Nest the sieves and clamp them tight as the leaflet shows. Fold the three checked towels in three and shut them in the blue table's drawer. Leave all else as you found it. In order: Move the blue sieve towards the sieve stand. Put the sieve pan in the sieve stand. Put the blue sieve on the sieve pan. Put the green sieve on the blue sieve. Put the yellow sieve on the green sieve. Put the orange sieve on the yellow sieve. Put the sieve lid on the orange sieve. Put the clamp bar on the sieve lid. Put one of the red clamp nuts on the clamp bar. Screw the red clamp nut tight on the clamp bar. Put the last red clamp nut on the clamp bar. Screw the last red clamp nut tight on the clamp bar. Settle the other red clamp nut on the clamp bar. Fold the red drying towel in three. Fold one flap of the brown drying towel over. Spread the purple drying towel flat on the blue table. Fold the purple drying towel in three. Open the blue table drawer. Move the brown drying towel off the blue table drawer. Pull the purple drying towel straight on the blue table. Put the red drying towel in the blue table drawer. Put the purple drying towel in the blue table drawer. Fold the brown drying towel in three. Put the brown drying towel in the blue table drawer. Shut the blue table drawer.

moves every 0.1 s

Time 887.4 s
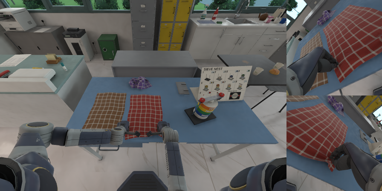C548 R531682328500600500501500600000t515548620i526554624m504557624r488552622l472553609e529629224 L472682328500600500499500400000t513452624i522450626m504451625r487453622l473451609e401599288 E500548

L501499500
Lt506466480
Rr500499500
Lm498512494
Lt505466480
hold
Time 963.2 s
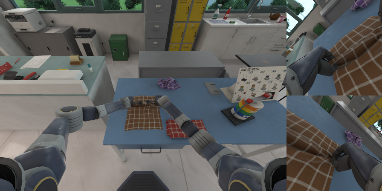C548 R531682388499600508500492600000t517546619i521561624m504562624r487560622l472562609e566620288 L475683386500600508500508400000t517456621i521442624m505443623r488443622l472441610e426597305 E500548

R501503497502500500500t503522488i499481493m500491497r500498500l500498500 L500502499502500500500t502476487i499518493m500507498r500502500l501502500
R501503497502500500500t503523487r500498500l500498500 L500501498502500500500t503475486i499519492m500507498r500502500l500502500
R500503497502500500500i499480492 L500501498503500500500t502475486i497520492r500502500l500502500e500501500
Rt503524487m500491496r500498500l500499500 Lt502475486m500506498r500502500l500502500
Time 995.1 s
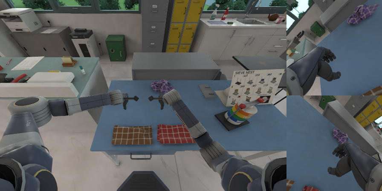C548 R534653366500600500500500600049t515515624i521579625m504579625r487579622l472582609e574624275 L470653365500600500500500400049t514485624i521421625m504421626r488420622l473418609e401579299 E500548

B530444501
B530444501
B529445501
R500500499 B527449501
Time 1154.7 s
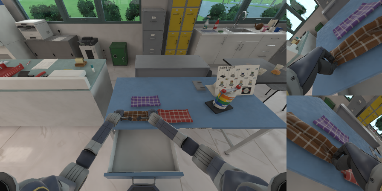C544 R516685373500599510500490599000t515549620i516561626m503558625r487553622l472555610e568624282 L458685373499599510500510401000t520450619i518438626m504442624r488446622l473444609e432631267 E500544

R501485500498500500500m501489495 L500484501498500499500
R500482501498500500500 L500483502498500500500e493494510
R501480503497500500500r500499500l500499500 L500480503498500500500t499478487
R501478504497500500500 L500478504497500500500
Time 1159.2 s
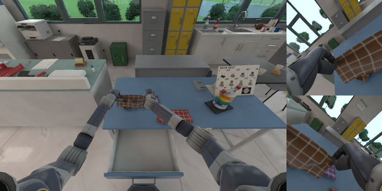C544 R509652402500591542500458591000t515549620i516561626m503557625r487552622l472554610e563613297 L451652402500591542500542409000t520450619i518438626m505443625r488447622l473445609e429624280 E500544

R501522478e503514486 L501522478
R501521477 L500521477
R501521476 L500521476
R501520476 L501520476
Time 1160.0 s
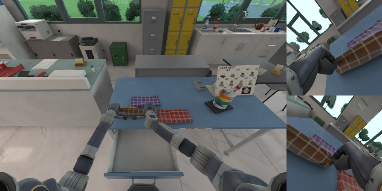C544 R509672382500591542500458591000t515549620i516561626m503557625r487552622l472554610e565626281 L451672382500591542500542409000t520450619i518438626m505443625r488447622l473445609e434634260 E500544

R501515477 L500516477
R501515478 L500515478
R500515480 L501514480
R500513482e501505489 L500513482
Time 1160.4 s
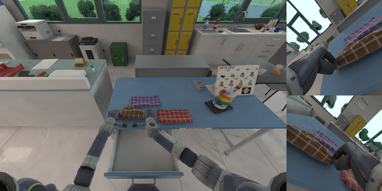C544 R509679373500591542500458591000t515549620i516561626m503557625r487552622l472554610e566630273 L451679373500591542500542409000t520450619i518438626m505443625r488447622l473445609e438636250 E500544

R500512484 L500512484
R501510487 L500510487
R500508489 L500507490
R500505493 L500505492
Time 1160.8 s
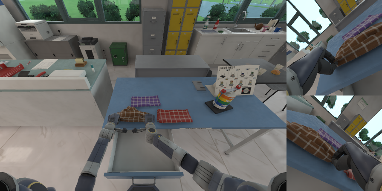C544 R509683367500591542500458591000t515549620i516561626m503557625r487552622l472554610e566632269 L451683367500591542500542409000t520450619i518438626m505443625r488447622l473445609e442637245 E500544

R500503495 L500503495
hold
R501500499
hold
hold
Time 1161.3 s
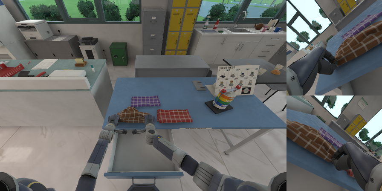C544 R509684366500591542500458591000t515549620i516561626m503557625r487552622l472554610e566632268 L451684366500591542500542409000t520450619i518438626m505443625r488447622l473445609e442637244 E500544

hold
hold
hold
R500498499
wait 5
R501500500499500500500t503516492i504479492m502492496r500502500l500501500
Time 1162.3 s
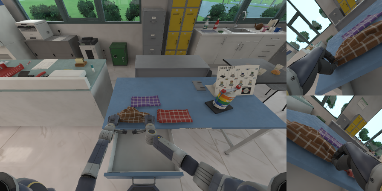C544 R509684366500591542500458591000t515549620i516561626m503557625r487552622l472554610e566632268 L451684366500591542500542409000t520450619i518438626m505443625r488447622l473445609e442637244 E500544

R501499500497500500500t501498501i504489497m502499499r500506500l500505500
R500499500497500500500t499486504i503498499m501503500r500508500l500507500
R500499500497500500500t497483504i501500499m500505500r500508500l501506499
R500499501497500500500t498482503i501505500m500507501r500507500l500507500
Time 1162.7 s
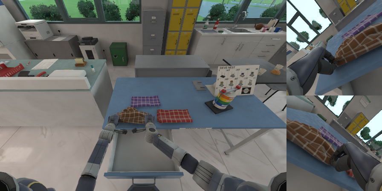C544 R509684366500593538500462593007t516537623i521559625m504560625r487560622l472560609e566631269 L451684366500591542500542409000t520450619i518438626m505443625r488447622l473445609e442637244 E500544

R500498501497500500500t499492501m500504500r500504500l500506500
R500499501497500500500t500495500i500505500m500505500r500505500l500507500
R500499500497500500500r500504500
R500499500496500500500t500496500i500505500m500505500r500506500l500506500
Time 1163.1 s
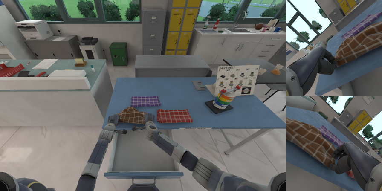C544 R509684367500594534500466594022t515528624i521565625m504565625r487565621l472567609e566631271 L451684366500591542500542409000t520450619i518438626m505443625r488447622l473445609e442637244 E500544

R500499501496500500500r500504500l500504500
R501499501497500500500t500494500i500506500m500505500r500505500l500505500
R501499500497500500500t500496500i500504500
R500499500497500500500t500495500i500505500m500505500r500505500l500505500
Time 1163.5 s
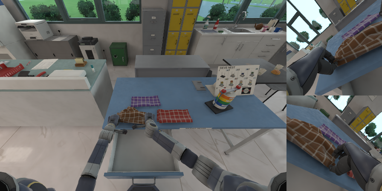C544 R509684367500596528500472596034t515522624i521572625m504571625r487572622l472574609e566630273 L451684366500591542500542409000t520450619i518438626m505443625r488447622l473445609e442637244 E500544

R500499500498500500500t500496500
R501499500499500500500i500503500m500503500l500503500
R500499500499500500500i500501500
hold
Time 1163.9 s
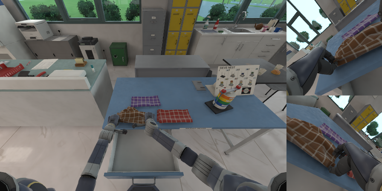C544 R509684368500597526500474597041t515519624i521575625m504575625r487575622l472578609e566629275 L451684366500591542500542409000t520450619i518438626m505443625r488447622l473445609e442637244 E500544

R500499499
hold
hold
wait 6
R500499498499500500500
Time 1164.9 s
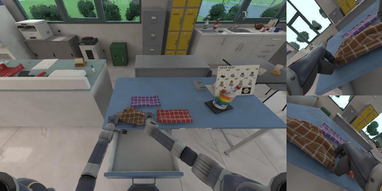C544 R509684368500597525500475597042t515519624i521575625m504576625r487576622l472578609e566629275 L451684366500591542500542409000t520450619i518438626m505443625r488447622l473445609e442637244 E500544

R500499497498500500500
R499498496498500500500
R498498495497500501500
R497499495496499501500
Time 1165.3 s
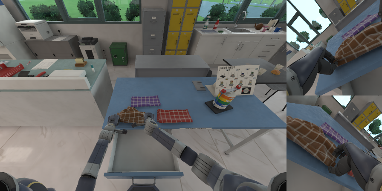C544 R508684366500598522500478598042t515519624i521575625m504576625r487576622l472578609e566629275 L451684366500591542500542409000t520450619i518438626m505443625r488447622l473445609e442637244 E500544

R496499497496499500500
R494498498496498501500
R493499499496497501500
R493499500496497501500
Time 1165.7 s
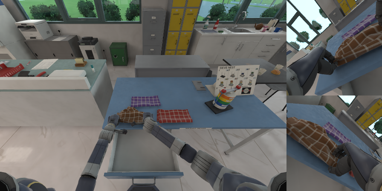C544 R505684365498599515496485599042t515519624i521575625m504576625r487576622l472578609e566628278 L451684366500591542500542409000t520450619i518438626m505443625r488447622l473445609e442637244 E500544

R493500500496497501500
R493501499496497501500
R495502499496498501500
R498503499497499501500t500501500l500499500
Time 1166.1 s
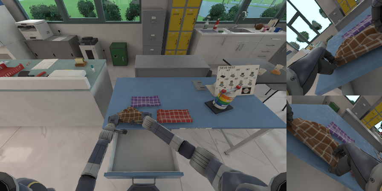C544 R503684365496600509493491599042t515519624i521575625m504576625r487576622l472578609e565626281 L451684366500591542500542409000t520450619i518438626m505443625r488447622l473445609e443637244 E500544

R499503500498499500500t501500500m500499500
R500503500498499500500t500502500i500498500m500497500r500498500l500498500
R500502499499499500500t500505500i500497500m500499500r500495500l500495500
R501501499t500501500i500498500m500499500r500498500l500499500
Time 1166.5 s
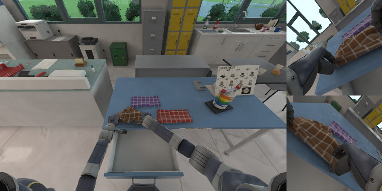C544 R502686365496600507492493599036t515522624i521573625m504574625r487572622l472574609e564625282 L451684366500591542500542409000t520450619i518438626m505443625r488447622l473445609e442637244 E500544

Rt500506499i500497499m500498500r500495500l500495500
Rt500499500i500501500m500499500r500502500l500501500
Rt500501500i500499500m500498500r500499500l500499500
Rt500503500i500498500m500499500r500497500l500497500
Rt500500501i500498500m500498500r500499500l501500500
Rt500505500i500498500r500496500l501497500
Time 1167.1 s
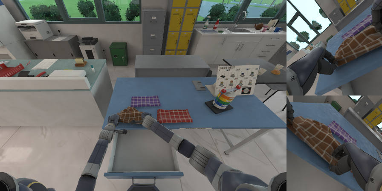C544 R502686365496600507492493599031t515525624i521571625m504571625r487569622l472571609e564625282 L451684366500591542500542409000t520450619i518438626m505443625r488447622l473445609e442637244 E500544

Rt500501500i500498500m500498500r500499500l500499500
Rt501507499i500497500r500496500l500496500
Rt501516496i500492498m500496499r500497500l500496500
Rt502525491i499487496m500493498r500497500
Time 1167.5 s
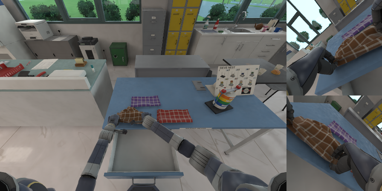C544 R502686365496600507492493599020t516533623i521566625m504569625r487566622l472568609e564625282 L451684366500591542500542409000t520450619i518438626m505443625r488447622l473445609e442637244 E500544

Rt503527488i499485495m500491497r500497500l500497500
Ri499489497m500492498r500497500l500497500
Rt502515493i500488497m500494499r500497500l500497500
Rt502516492i500486496m500494499r500497500l500497500
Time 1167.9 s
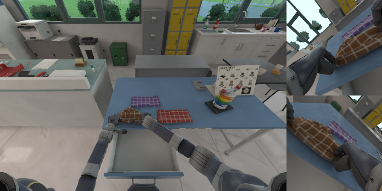C544 R502686365496600507492493599000t516547618i520560624m504561623r487562622l472564609e564625282 L451684366500591542500542409000t520450619i518438626m505443625r488447622l473445609e442637244 E500544

R500500499t503518491i500485495m500493498r500497500l500497500
Rt503519490i499483494m500492498r500496500l500497500e501497505
Rt502517491i499484494m501493498l500497500
Rt502516493i499485495r500497500l500497500
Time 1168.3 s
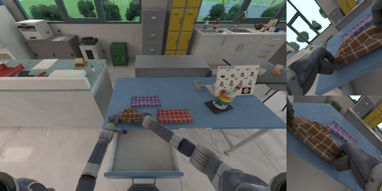C544 R502686365496600507492493599000t517547619i521560624m504560624r487558622l472560609e565625283 L451684366500591542500542409000t520450619i518438626m505443625r488447622l473445609e443637244 E500544

Rt501513495i499487496
Rt502518491i499483494m500492497l500498500
Rr500498500
Rt503522488i500480492m500490496
Rt503523487i500479492l500499500
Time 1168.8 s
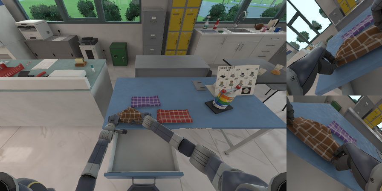C544 R502686365496600507492493599000t517548620i521560625m504560625r487555622l472557609e565625283 L451684366500591542500542409000t520450619i518438626m505443625r488447622l473445609e443637244 E500544

Rt503524486i499479491m501489495
Rt502525486i497479491r500499500l500498500
hold
Rr500499500
Rm500489495r500499500
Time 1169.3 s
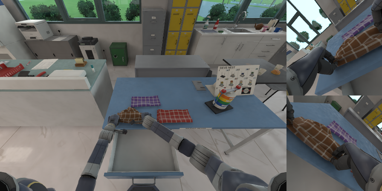C544 R502686365496600507492493599000t518548620i523560626m504559625r487554622l472555609e565625283 L451684366500591542500542409000t520450619i518438626m505443625r488447622l473445609e443637244 E500544

Rt502525485i497478490
hold
Rm501490496
Rr500499500l500499500
Ri495478491
Rm501492496
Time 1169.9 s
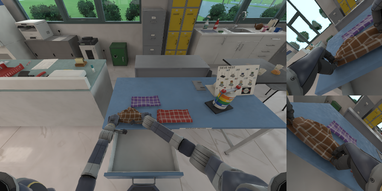C544 R502686365496600507492493599000t518549620i525560626m504556624r487553622l472555609e565625283 L451684366500591542500542409000t520450619i518438626m505443625r488447622l473445609e442637244 E500544

hold
Rt502525485i495477490m501491496
R500499500 L500498499
R501497500r500499500l501499500 L500497499499500500500
R501494500501500501500 L500494500496501500500
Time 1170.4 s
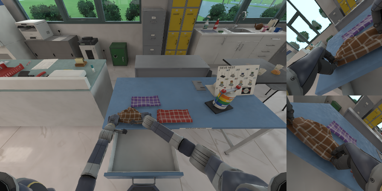C544 R502686366496600507492493599000t519550620i528558626m505554624r487552622l472554609e565625283 L451684366500591541500541409000t520450619i518438626m505443625r488447622l473445609e442637244 E500544

R501491500503500501500 L499490502493503499500
R501488501504500501500 L499488503490504498500
R500486502504500501500 L500485503489504498500
R501484502503500501500 L501483504488504498500
